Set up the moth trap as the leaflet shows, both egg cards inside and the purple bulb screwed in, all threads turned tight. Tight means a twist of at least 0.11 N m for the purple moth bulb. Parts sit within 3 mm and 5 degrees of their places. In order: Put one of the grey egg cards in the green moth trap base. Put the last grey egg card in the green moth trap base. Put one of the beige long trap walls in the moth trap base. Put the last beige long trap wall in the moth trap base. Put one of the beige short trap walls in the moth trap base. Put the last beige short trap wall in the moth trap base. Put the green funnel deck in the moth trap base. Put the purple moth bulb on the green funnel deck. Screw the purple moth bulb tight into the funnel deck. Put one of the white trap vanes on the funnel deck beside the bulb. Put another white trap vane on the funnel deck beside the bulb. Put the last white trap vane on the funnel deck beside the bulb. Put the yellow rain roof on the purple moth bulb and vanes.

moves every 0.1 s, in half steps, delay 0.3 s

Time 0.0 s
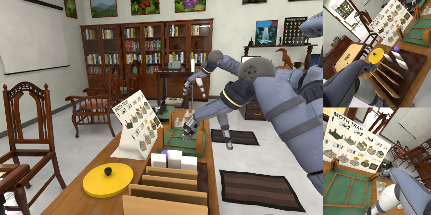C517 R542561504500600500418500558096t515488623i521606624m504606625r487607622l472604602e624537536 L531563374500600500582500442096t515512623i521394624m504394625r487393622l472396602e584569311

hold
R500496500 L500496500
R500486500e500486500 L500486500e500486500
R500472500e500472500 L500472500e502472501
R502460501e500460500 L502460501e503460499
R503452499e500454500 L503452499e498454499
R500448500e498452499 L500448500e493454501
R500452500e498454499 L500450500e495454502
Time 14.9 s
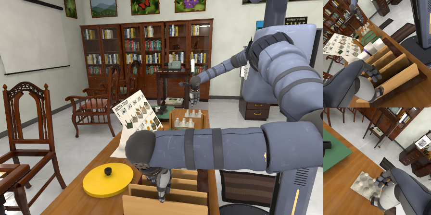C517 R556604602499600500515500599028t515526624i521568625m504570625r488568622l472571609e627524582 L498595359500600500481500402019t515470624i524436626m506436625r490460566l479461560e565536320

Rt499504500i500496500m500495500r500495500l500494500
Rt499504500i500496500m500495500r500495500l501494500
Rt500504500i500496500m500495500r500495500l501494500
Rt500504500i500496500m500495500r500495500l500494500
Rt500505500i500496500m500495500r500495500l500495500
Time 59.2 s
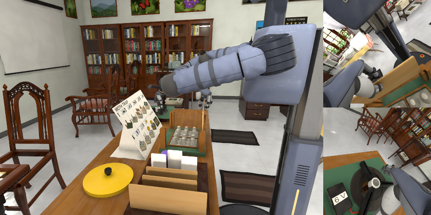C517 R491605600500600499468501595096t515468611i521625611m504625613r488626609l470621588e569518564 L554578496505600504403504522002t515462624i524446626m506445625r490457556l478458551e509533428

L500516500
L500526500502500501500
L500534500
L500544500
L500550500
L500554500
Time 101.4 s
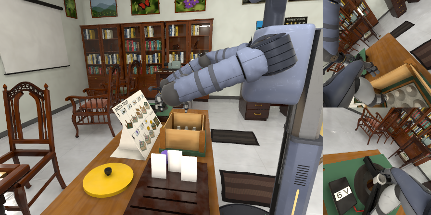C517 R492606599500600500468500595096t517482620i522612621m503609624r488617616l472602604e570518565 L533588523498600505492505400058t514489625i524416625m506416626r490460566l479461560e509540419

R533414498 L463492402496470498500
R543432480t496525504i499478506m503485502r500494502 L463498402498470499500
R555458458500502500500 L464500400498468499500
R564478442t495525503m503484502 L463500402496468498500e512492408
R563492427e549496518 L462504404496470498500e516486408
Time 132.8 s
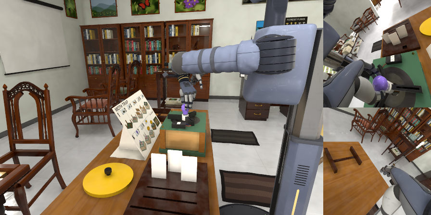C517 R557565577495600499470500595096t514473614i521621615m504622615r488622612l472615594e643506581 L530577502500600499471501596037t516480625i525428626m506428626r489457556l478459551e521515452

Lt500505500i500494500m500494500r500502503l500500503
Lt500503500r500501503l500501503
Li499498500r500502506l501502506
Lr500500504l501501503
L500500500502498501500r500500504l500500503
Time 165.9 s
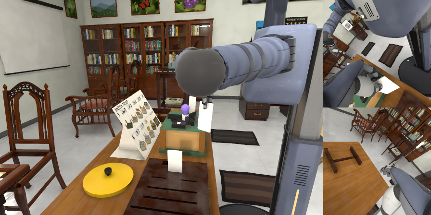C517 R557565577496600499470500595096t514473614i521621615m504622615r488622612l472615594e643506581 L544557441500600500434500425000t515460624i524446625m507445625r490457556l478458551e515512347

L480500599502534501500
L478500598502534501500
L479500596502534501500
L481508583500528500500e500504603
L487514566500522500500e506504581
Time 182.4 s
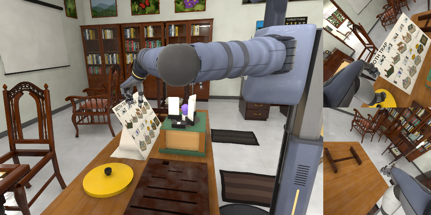C517 R557565577495600499470500595096t514473614i521621615m504622615r488622612l472615594e643506581 L467557451500600502576501434047t515484625i523423626m507422625r490460566l479460559e508509357

L464580457500474500500e505522496
L464586457498476499500
L465588460499476502500
L465588460499476502500
L465588460500476500500
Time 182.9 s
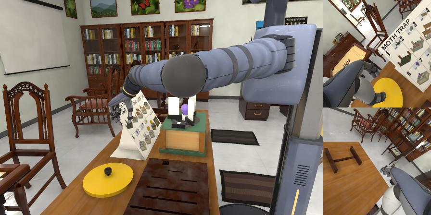C517 R557565577495600499470500595096t514473614i521621615m504622615r488622612l472615594e643506581 L456574438501600501590500457047t515484625i523423626m507422625r490460566l479460559e511515353

L465588460500476500500
L467584461499478502500e497530519
L467576464499480502500
L478556474499484502500
L486534483500490500500
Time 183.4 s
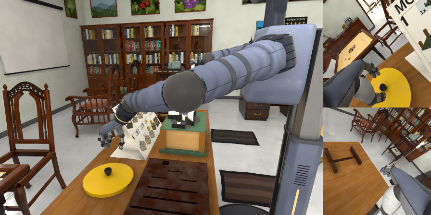C517 R557565577495600499470500595096t514473614i521621615m504622615r488622612l472615594e643506581 L446598427501600501598499478047t515484625i523423626m507422625r490460566l479460559e511525356

L493514492
L499504497499498502500
hold
L502500501500500500500
L500500500
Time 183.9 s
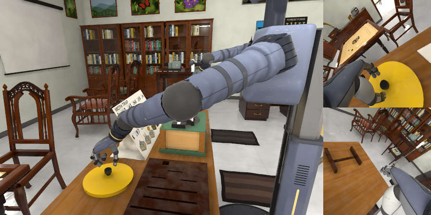C517 R557565577495600499470500595096t514473614i521621615m504622615r488622612l472615594e643506581 L440611421501600500600499490047t515484625i523423626m507422625r490460566l479460559e510530360

hold
L500500500
L500508500
L497520501
L497530501
L500534500t500495500i500505500m499504500
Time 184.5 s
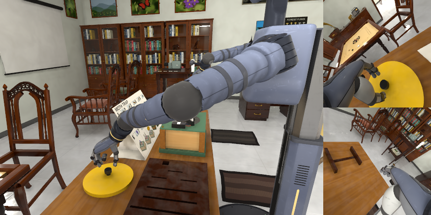C517 R557565577495600499470500595096t514473614i521621615m504622615r488622612l472615594e643506581 L441611421500600500600500491047t515484625i523423626m507422625r490460566l479460559e510530360

L502528501t500494500i500506500m499505500
L500516500t500494500i500506500m500505500
L500508500t500495500i500506500m500505500
Lt500495500i500506500m500505500
Lt500495500i500506500m500505500
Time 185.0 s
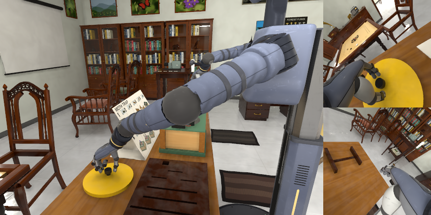C517 R557565577496600499470500595096t514473614i521621615m504622615r488622612l472615594e643506581 L440619421500600500600500491039t515480625i523427626m506425625r490460566l479460559e511534362

Lt500495500i500507500m500505500
Lt500499500i500501500m500505500
Lm500505500
Li500500499m500505500
Lt500492498i500506498m500502499
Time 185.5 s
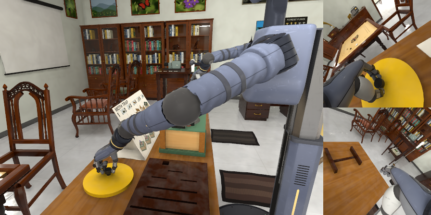C517 R557565577495600499470500595096t514473614i521621615m504622615r488622612l472615594e643506581 L440620421500600500600500491026t515474625i524434626m506433625r490460566l479460559e511535363

Lt501486497i499509498m500504498r500500498l500500498
Lt501484496i499509498m500504497r500500497
Lr500500497l501500497
Lm500505498r500500497
Lr500500497l501500498
Lr500500497l500500498
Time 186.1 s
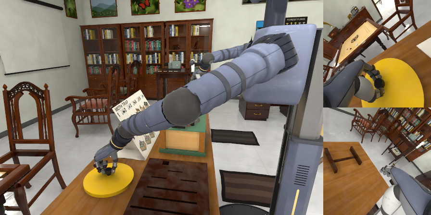C517 R557565577495600499470500595096t514473614i521621615m504622615r488622612l472615594e643506581 L440620421500600500600500491022t515473625i524436626m506436625r490460564l479460557e511535363

L500498500
L500488500r500500497l500500498
L500476500
L500454500r500499498l500499498
L504436502
L516418513500508500500t502484496i498509498m499506498r499499499l500499499e500458475
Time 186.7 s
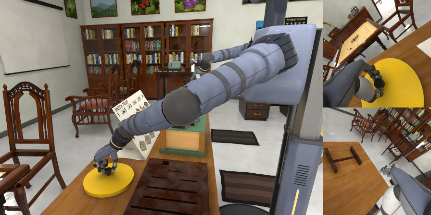C517 R557565577496600499470500595096t514473614i521621615m504622615r488622612l472615594e643506581 L440619421500600500600500491022t515473625i524436626m506436625r490460559l479460554e511534362

L529410525500516500500t502482495i498510497m499507497r499499499l500499499e501454473
L536406534500520500500t503481495i498511497m500508497e502456476
L540406536500522500500r500499499e503458479
L540404536500522500500r500498499
L540404536501522498500t502481494
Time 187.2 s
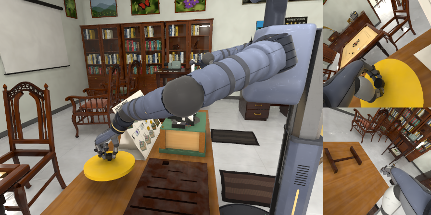C517 R557565577496600499470500595096t514473614i521621615m504622615r488622612l472615594e643506581 L442603423500600500599500487022t515473625i524436626m506436625r490459557l479459552e511526356

L540404536499522497500
L540404536498522499500
L540404536500522500500
L540406536501522498500e496462503
L541410537501522498500e493462508
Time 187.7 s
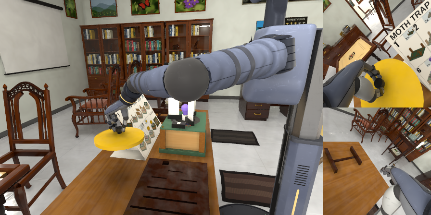C517 R557565577496600499470500595096t514473614i521621615m504622615r488622612l472615594e643506581 L454575433500600500594500465022t515473625i524436626m507436625r490457556l478458551e512515352

Re500502500 L544418540500524500500e491468511
L548434545500526500500e490476518
L553450550500530500500e489482519
L561472554501534498500e488490521
L567488557499536497500e485494526
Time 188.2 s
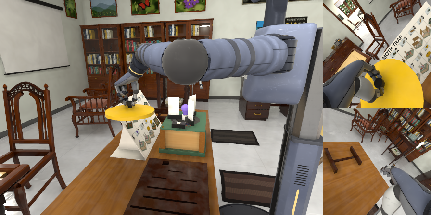C517 R557565577496600499470500595096t514473614i521621615m504622615r488622612l472615594e642506581 L465551443499600500584500446022t515473625i524436626m507436625r490457556l478458551e511506353

L567496560500536500500e483496534
L566498562500536500500
L569500561500538500500
L569498561501538498500
L569500561501536498500
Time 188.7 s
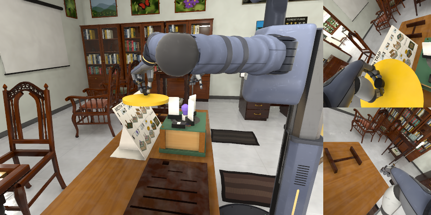C517 R557565577495600499470500595096t514473614i521621615m504622615r488622612l472615594e643506581 L480543457500600500566500425022t515472625i524436626m507436625r490457556l478458551e507503360

L569502561500536500500
L567506560500538500500e484498558
L567508560501538498500
L567510560501536498500t503482495i498512496
L568512558500536500500
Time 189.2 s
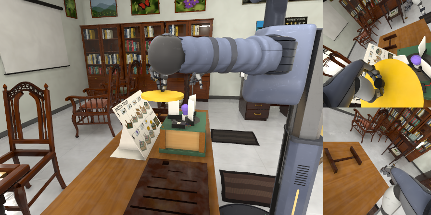C517 R557565577496600499470500595096t514473614i521621615m504622615r488622612l472615594e643506581 L499544474500600500536500407022t515472625i524436626m507436625r490457556l478458551e502504373

L567512557502536501500
L565512556502534501500
L557510550501530498500e500504562
L546508541501524498500
L530506528500516500500
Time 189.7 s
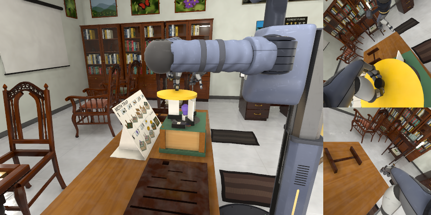C517 R557565577496600499470500595096t514473614i521621615m504622615r488622612l472615594e643506581 L519547492499600500498499400022t516473625i524436626m507436625r490457556l478458551e498506391

L519504515500510500500
hold
L503500499
L501500498
hold
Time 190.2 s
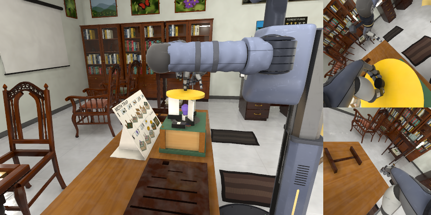C517 R557565577496600499470500595096t514473614i521621615m504622615r488622612l472615594e643506581 L530549502500600499478499403022t516473625i524436626m507436625r490457556l478458551e499507403

hold
L499502502501502498500
L499504502
L497506501502500496500
L499510502
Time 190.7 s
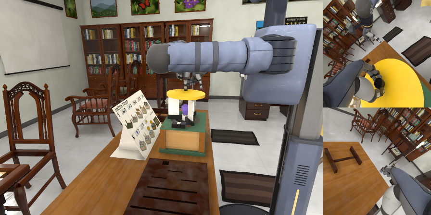C517 R557565577495600499470500595096t514473614i521621615m504622615r488622612l472615594e643506581 L530549502500600500477500403022t516473625i524436626m507436625r490457556l478458551e499507403

L500510500
L500510500501500498500
L500510500
L500510500
L500508500
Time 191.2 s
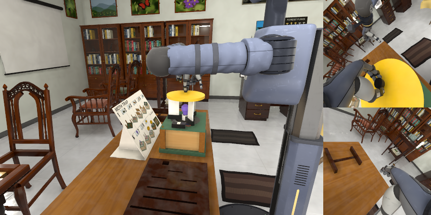C517 R557565577495600499470500595096t514473614i521621615m504622615r488622612l472615594e643506581 L530552503502600501477501403022t516473625i524436626m507436625r490457556l478458551e499510403

L500508500
L500508500
L501508498
hold
hold
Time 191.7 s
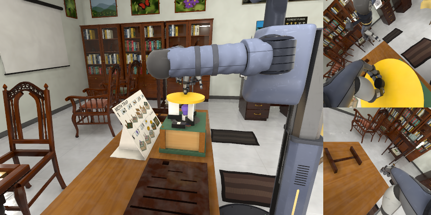C517 R557565577495600499470500595096t514473614i521621615m504622615r488622612l472615594e643506581 L530555503503600501477502403022t516473625i524436626m507436625r490457556l478458551e499512403

Lt502486496i498509497m499505498
L500498500t501495499i499503499m500502499
Lt500501500i500499500m500499500
Lt500502500i500498500m501498500
Lt500503500i500497500m500497500
L500496500t500504500i500496500m500496500
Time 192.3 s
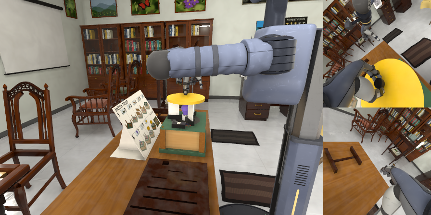C517 R557565577495600499470500595096t514473614i521621615m504622615r488622612l472615594e643506581 L530556503503600501477502403023t516473625i524435626m506436625r490457556l478458551e499512403

L500482500t500507500i500491500m500492500r500502503l500500503
L497466496t499505500i500493500m500493500r500502506l500501503
L485458473t499502500r500502506l501502506
L467460448r500500502
L455468429r500500502l500500503
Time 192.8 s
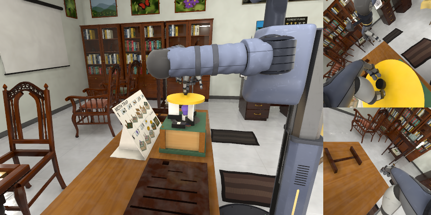C517 R557565577496600499470500595096t514473614i521621615m504622615r488622612l472615594e643506581 L530553503503600501477502403037t516480625i524427626m507429625r490458558l478459553e499511403

L450480420i500501500r500501503l500500502e504494418
L450486420e509494418
L450486420498500499500r500500502e513498418
L455486425r500500501l500501501e516498426
L459486434
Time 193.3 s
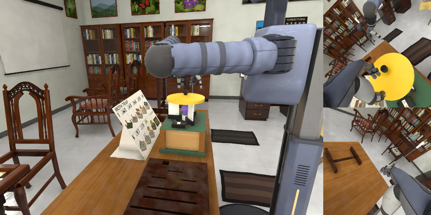C517 R557565577495600499470500595096t514473614i521621615m504622615r488622612l472615594e643506581 L520544486502600502477502403041t515481625i524425626m507426625r490460564l478460558e499508387

L468488450r500500501
L480492471
L492498486
hold
hold
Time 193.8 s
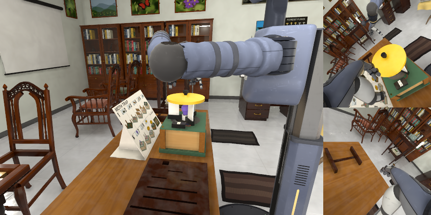C517 R557565577495600499470500595096t514473614i521621615m504622615r488622612l472615594e643506581 L509541469503600501477502403040t515481625i524426626m507426625r490460566l478461560e503508369

hold
hold
hold
hold
hold
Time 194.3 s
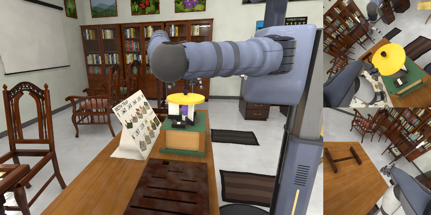C517 R557565577495600499470500595096t514473614i521621615m504622615r488622612l472615594e643506581 L509541468503600501477501403040t515481625i524426626m507426625r490460566l478461560e504508367

hold
hold
hold
hold
hold
